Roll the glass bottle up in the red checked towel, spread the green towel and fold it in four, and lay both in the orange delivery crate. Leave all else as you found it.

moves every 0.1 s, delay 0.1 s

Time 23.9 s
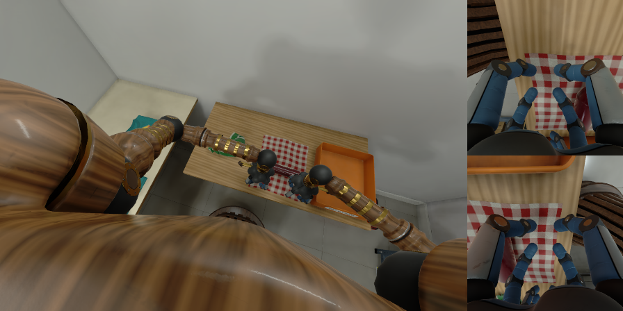C565 R582723303500600500410500457049t500466679i535500679m500535679r465500679e645629223 L532723321500600501457500590049t500535679i534500679m500466679r466500679e432638348

R499510500501500500500 L501509499
R500516500 L501515498499500500500
R500520500 L501518498
R499519500e493508501 L500518499
R499515500 L499516499
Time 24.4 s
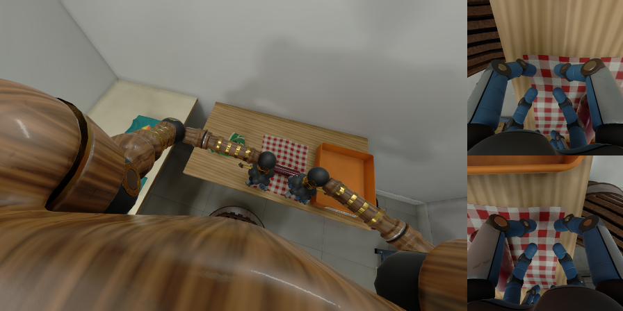C565 R583730303500600500410500457049t500466679i535500679m500535679r465500679e644631224 L533730321500600499457500590049t500535679i534500679m500466679r465500679e434640347

R499511500 L499512499
R499507499 L499507499
R499507499t500499500 L499507499
R499508499 L499508500
Li501500501m499498501
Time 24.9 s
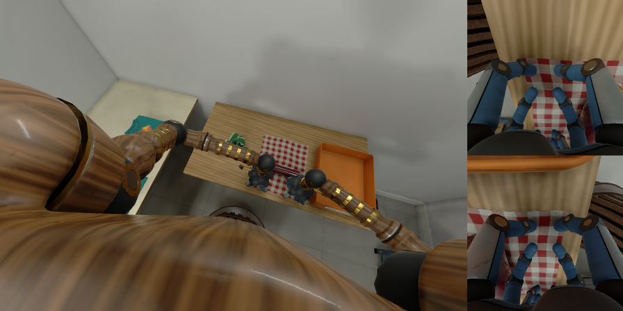C565 R583735304500600501410500457048t500466679i535500679m500534678r466500679e643633225 L533735321500600500457500590049t500535678i534500678m500466678r466501678e435641346

Lr499499501
Rt500499501
Rm499502502r499501501 Lt500501501i502500501m499498502
R500507499 Lr498499501
R501505499i501501501 L498505500500499500500
R501504500499501500500t500503500i497501500m499498501r503501500 L498504501t500497501i497500501m499502501r503499501
Rt500504500i496500500m500496500r505501500 Lt500496501m499504501
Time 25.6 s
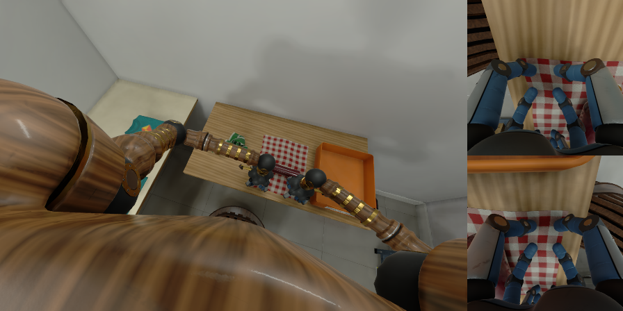C565 R583734304500600500410500457048t500466678i535500679m500534678r466500679e643633225 L533734321500600500457500590048t500534678i534500678m501466678r466500678e435641346

R499505501i495500500 L499504501t500496500i496500500r504500500
Rt500504500i496500500m500496500r504500500 L500505501t500495500i495500500m500505500r505501500
R499504500t500503501i496500501m500497501r504500501 L500505501t500495500i495500500m500505500r505501500
R499504500t500503501i496500501m500497501r504500501 L500505501m500505500r505501500
R499504501t500503500i495500500m500496500r505500500 L500505501t500496500i496500500r505501500
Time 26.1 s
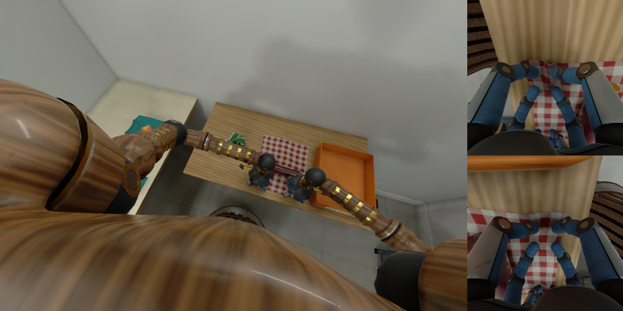C565 R583734305500600500409500458037t500472678i529500679m500529678r471500679e642633225 L534734322501600500456501590035t500526679i528500679m500472679r471499679e435641346

R499505501t500504500i494500500m500495500r502500500 Lt500496500i496500500m500504500r505501500
R499505501t500504500i494500500m500495500r500500499 L499504501t500496500i496500500m500504500r505501500
Rt500504500i495500500r499500500 L500504501t500496500i496500500m500504500r500501500
R499505501t500504500i495500500m500501500 Lt500496500i496500500m500504500
Ri495500500 L499504501t500497501i496500501m500504501
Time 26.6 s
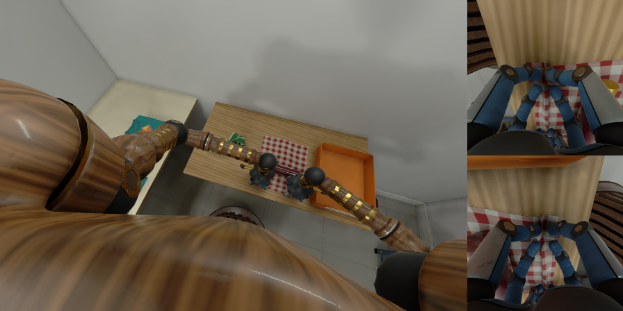C565 R582734306500600500409500457026t500478678i521500679m500524678r473500678e642634226 L535734322501600500457501590023t500520678i522500678m500477678r476500678e436641346

R499504501t500503501i496500500 L500504501t500497501i496500501m501499501
R498504502t500503501i496500501 L500504502t500497501i496500501
R498504502t500503501i496500501m500502501 L500504502t500496500i495500500
R498504501t500503501i496500500 L501504501t500496500i496500500
R497504501t500504501i495499500 L501504501t500496500i495500500
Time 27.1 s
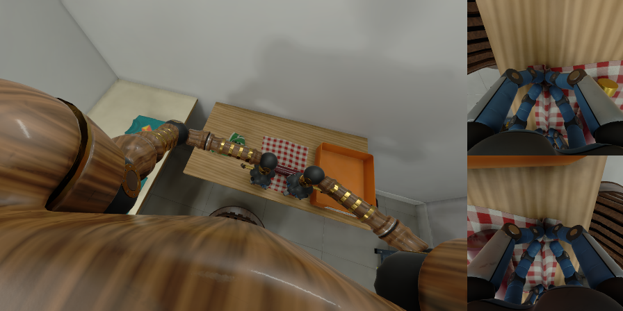C565 R582734307500600500409500458022t500484678i514501679m500526678r474501678e642634227 L536734323500600500457500590016t500514678i515499679m501478678r475500678e437641346

Rt500504501i495499500 Lt500496500i496501500
Rt500499501i495499500 Lt500498499i497501498m499503499r503500499
Rt500498500i494499500 Lt500489493i483502490m499518491r517500492
Rt500508496i489499494m500490496r510500496 Lt500480487i470502480m499530482r530500483
Rt500517490i478499484m500477488r523500488 Lt500477484i465502474m500532478r532500479
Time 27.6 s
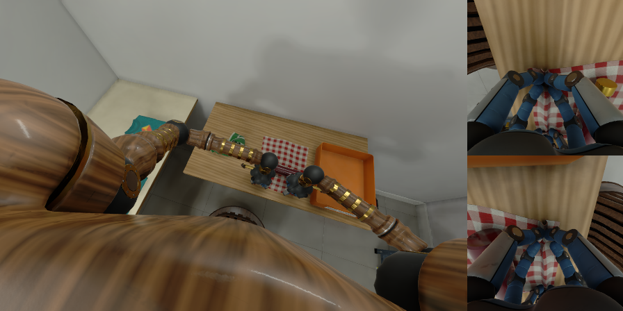C565 R582734307500600500409500458020t500487679i508501679m500526678r473500679e641634228 L536735323500600500456500590006t500510678i513498678m499484676r482500675e437641346

Rt500525484i469499473m500467479r533500479 Li466503475m502525482r525500483
Ri470497475 Lm502522484
Ri471497476r522499485
hold
hold
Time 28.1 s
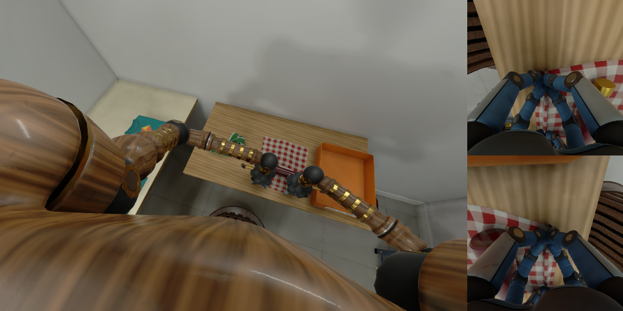C565 R582735307500600500409500458010t500491677i504503676m499521676r485502673e641634227 L536735323500600500457500590000t500508677i511496677m498490673r485499674e437641346

R499500499 L499500500
R499495499 L499496500
R499488499e502498499 L499489501
R499482499e503497498 L499482501
R499483499 L499483501
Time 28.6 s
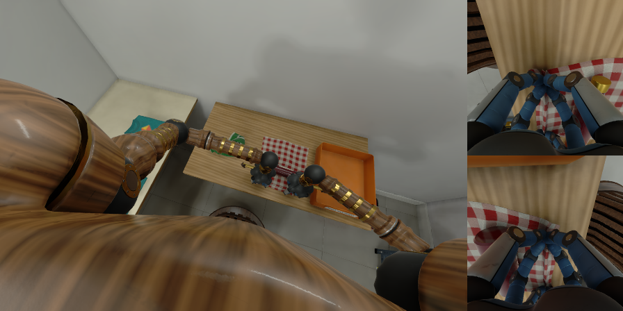C565 R581731307500600500409500457010t500491677i504503676m499521676r485501673e641634226 L536731323500600500456500590000t500508677i511496677m498490673r485499674e436641346

R499488499 L498488500
R500494499 L498494499
L499498500
hold
hold
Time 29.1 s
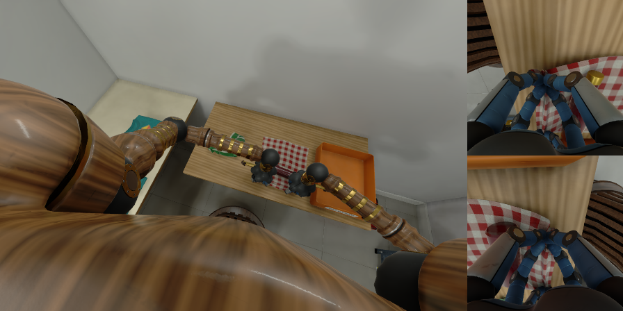C565 R582727307500600500409500458010t500491677i504503676m499521676r485502673e643632226 L536727323500600500456500590000t500508677i511496677m498490673r485499674e436639348

R500496503 L500496503
R501492508 L502492507
R504487515 L504488514
R506483520 L505484520
R507481524e501498516 L507482524
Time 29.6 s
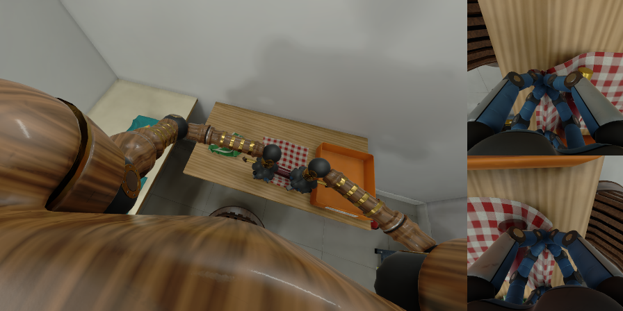C565 R584722312500600500409500458010t500491677i504503676m499521676r485502673e644632229 L538723328500600500456500590000t500508677i511496677m498490673r485499674e437637350

R508483526e500499517 L508483525
R508488526 L508487526
R508493526 L508493526
R508496526 L508497526
R508499527 L508499527
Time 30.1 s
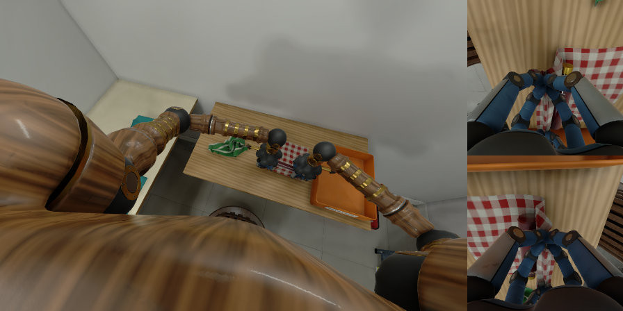C565 R589716327500600499410499457010t500491677i504503676m499521676r485502673e644630239 L543716343500600500457500590000t500508677i511496677m498490673r485499674e440632354

R508501527 L508500527
R508501526 L508502526
R508502525 L507503525
R507503524 L507503525e511492506
R507503523 L507503524
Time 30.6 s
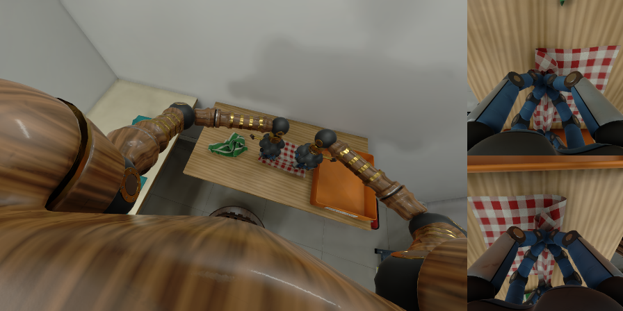C565 R594717341500600499409499457010t500491677i504503676m499521676r485502673e643630250 L548718357500600499456500590000t500508677i511496677m498490673r485499674e445629357

R507503522 L507503522
R506503520 L506504519
R504503517 L504504517
R503502512 L503502512
R502502507i472497477m501472482 L501501508t500480486i468504476r523502484
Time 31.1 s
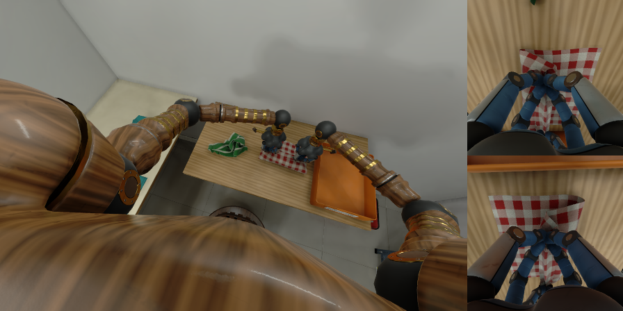C565 R598720353500600499409499457010t500491677i504503676m499521676r485502673e641629259 L552720369500600499456500590000t500508677i511496677m498491673r486498674e450626358

R500500503t500512491i483497486m501479488r514498492 L500500503t500489491i478504484m502513491r515502490
R499499500t500495498i505497497m501494497r500498500 Lt500506499i499504496m502496501r500502500
Rt500483502i522497503m501505502r489499505 Lt500518502i514504501m502484506r488502505
Rt500485501i524498503m500508503r486499506 Lt500519503i517504502m502480507r486501506
Rt500487502i523499505m500510504r487500506 Lt500516503r487500505
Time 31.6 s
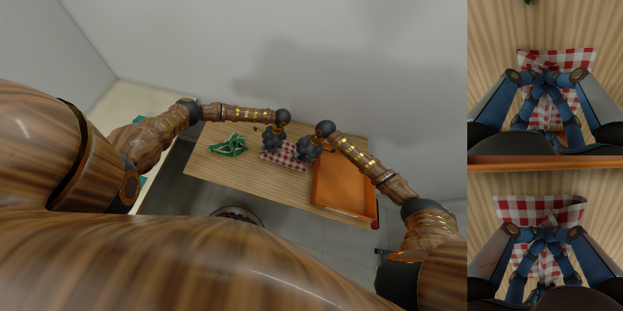C565 R598720354500600500409500458020t500481677i514500676m500521676r481500675e640629261 L552720370500600500456500590015t500518677i516499676m500483676r481500676e451626358

Rt500495501i510500502m500505502r494500502 Lt500506501i508501502m500493502r494500502
Ri502500501r499500501 Lt500501500r499500500
R499498499i498500500 L498498499t500498500
R499493499 L498493499
R499487499 L498487500t500499500
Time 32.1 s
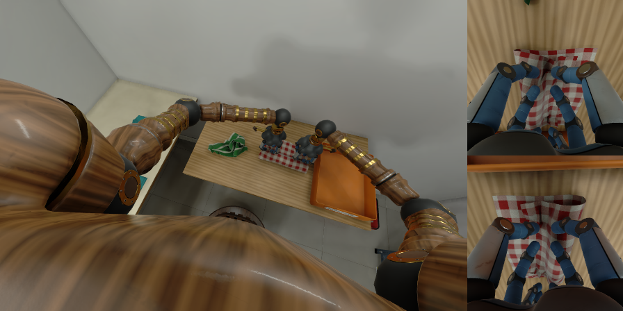C565 R598720354500600500409500457036t500473679i528500679m500528679r473500679e640629261 L552720370500600500456500590036t500528679i528500679m500472679r473500679e451626358

R497481498 L493481501
R495478496t500497500i503500500m500502500r497500500 L486476502
R492481492t500492500i508500500m500508500r491500500 L474477504e475490507
R489486489t500486500i514500500m500513500r486500500 L462482506e466491506
R487490487t500483500i517500500m500517500r483500500 L455485508
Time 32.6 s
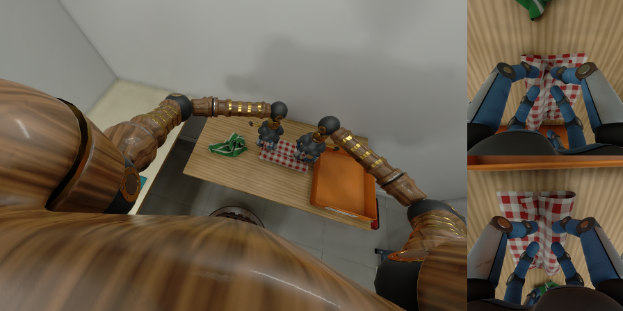C565 R596710352500600500409500458044t500468679i532500679m500531679r468500679e642626260 L544709372500600500456500590035t500527679i528500679m500472679r473500679e443622361

R487493487t500482500i519500500m500519500r481500500 L452487508
R487494486t500482500i519500500m500520500r481500500 L451487508
R487494486t500482500i519500500m500520500r481500500 L451488509
R484496484500503500500t500484500i517500500m500517500r483500500 L451490509e459490495
R482500480500508500500t500490500 L451493509t500503500i502500500m500498500r498500500e460489493
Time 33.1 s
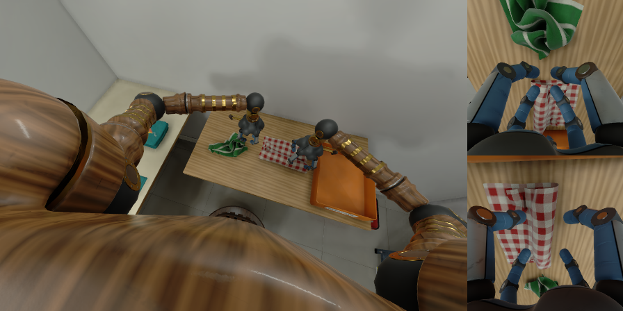C565 R589706345500600500409500458099t500440679i558500679m500559679r442500679e644627256 L518702377501600500456500590035t500527679i528500679m500472679r473500679e418619360

R478505475500514500500 L451497509t500508500i508500500m500492500r492500500
R475508471500518500500 L451500509499499501500t500513500i513500500m500487500r487500500
R475510470499520500500 L453502508t500517500i517500500m500483500r483500500
R476510472499520500500 L457502508500499500500t500518500i519500500m500481500r481500500
R481508478500515500500 L467502505t500518500i519500500m500481500r480500500
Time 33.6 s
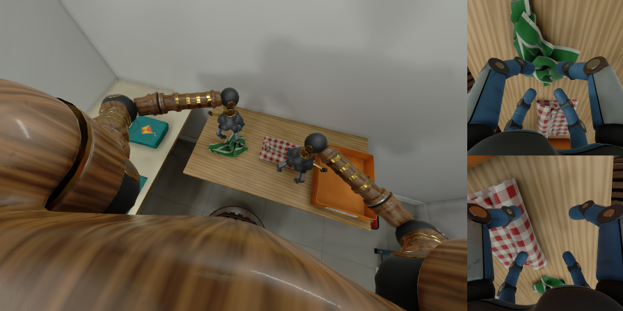C565 R577710330500600500401500488114t500433679i567500679m500567679r433500679e638637246 L492701383501600500456501590064t500543679i541500679m500459679r459500679e395615353

R488505486500510500500 L479501503500499501500t500514500i516500500m500484500r484500500
R495502493 L491500501
L498500500
hold
hold
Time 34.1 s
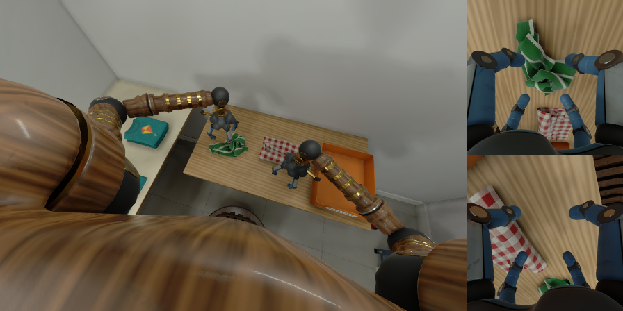C565 R572712326500600500400500501114t500433679i567500679m500567679r433500679e633642241 L484702385500600500455500589099t500559679i560500679m500440679r441500679e387614349

hold
hold
R501500498 L501499499
Re498503499 L501499498
L501499498
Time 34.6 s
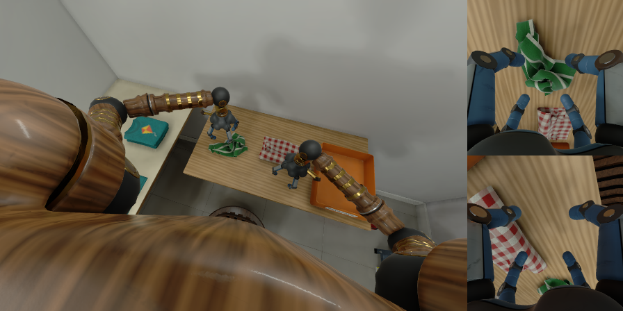C565 R573712325500600500400500501114t500433679i567500679m500567679r433500679e634642241 L484702385500600500455500589100t500559679i560500679m500440679r440500679e387614349

hold
hold
hold
R500504498
R500509498500501500500
R501514500
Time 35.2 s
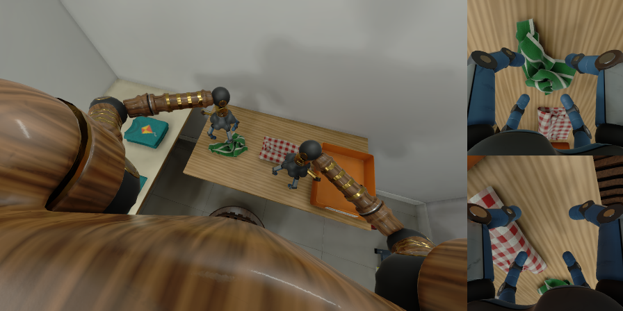C565 R573713325500600500400500501114t500433679i567500679m500567679r433500679e633643240 L484702384500600500455500589100t500559679i560500679m500440679r440500679e387614349

R502518503
R504515510
R507509517
R509503523
R510500527
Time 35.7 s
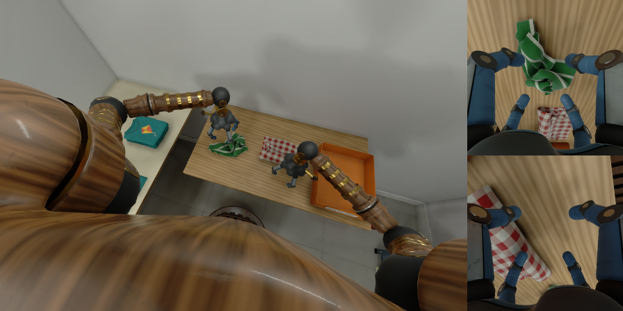C565 R575721330500600500400500502114t500433679i567500679m500567679r433500679e631644243 L484702384500600500455500589100t500559679i560500679m500440679r440500679e387614350

R511500529
R511501528r495500501
R511503528r493500501
R510503529
R509502528r495501501
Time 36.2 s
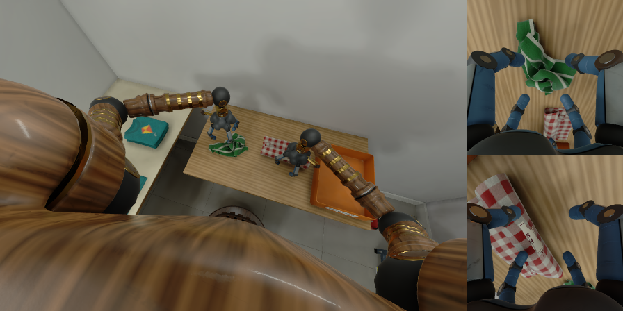C565 R581720346500600501400500502114t500433679i567500679m500567679r435499678e631642254 L484702385500600500455500589100t500559679i560500679m500440679r440500679e388614350

R510501528r499501501
R510502529r501500500
R510503529r502500500
R511503528500500502500
R511503528t500497501
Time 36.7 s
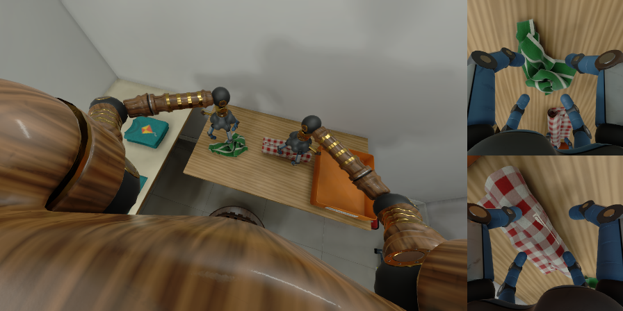C565 R586720363502600500400502502112t500435678i567500679m500567679r431500679e629638269 L484702384500600500455500589100t500559679i560500679m500440679r440500679e388614350

R512503528r501500500
R512503528t500499500
R512504528m498498502
R512503528t500501500m498497502
R511503528
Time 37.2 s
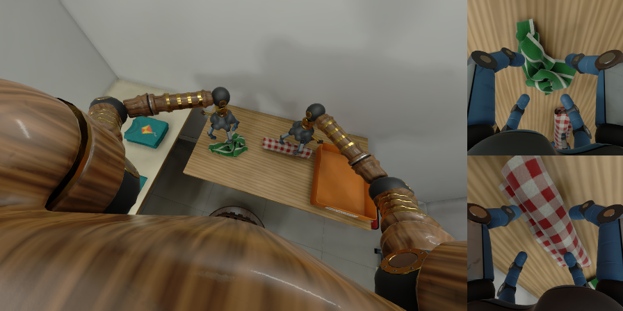C565 R592720379498600499400498502118t500432679i567500679m500570678r432500679e626634281 L484702384500600500455500589100t500559679i560500679m500440679r440500679e388614349

R511502527
R511500527m501498500
R510498528m501500500
R510499528
R510500527i496498501
